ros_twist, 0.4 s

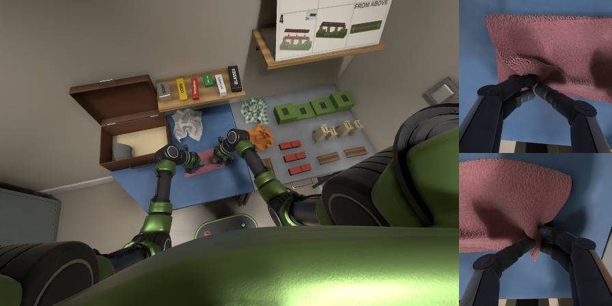R 447 -70 26, 0 0 -100, 5 -100 0, 2, tips 0 -8 141, 12 12 147, -12 10 146. L 444 81 31, 0 -1 -100, 5 -100 1, 0, tips 0 7 142, 12 -7 145, -12 -7 144. Base. Camera 91 -14 939, 40 -10 -91, -24 -97 0

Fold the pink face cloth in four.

right_twist: {linear: {x: -0.001, y: -0.011, z: -0.001}, angular: {x: 0.00, y: 0.00, z: 0.00}}
right_gripper: {position: 0.020}
right_thumb: {thumb_x: 0.000, thumb_y: -0.065, thumb_z: 0.027}
right_index: {index_x: 0.000, index_y: 0.055, index_z: 0.020}
right_middle: {middle_x: 0.000, middle_y: 0.054, middle_z: 0.018}
left_twist: {linear: {x: 0.000, y: 0.010, z: -0.002}, angular: {x: 0.00, y: 0.00, z: 0.00}}
left_gripper: {position: 0.023}
left_thumb: {thumb_x: 0.000, thumb_y: 0.066, thumb_z: 0.026}
left_index: {index_x: 0.000, index_y: -0.056, index_z: 0.018}
left_middle: {middle_x: 0.000, middle_y: -0.057, middle_z: 0.017}
cmd_vel: {linear: {x: 0.000, y: 0.000}, angular: {z: 0.000}}
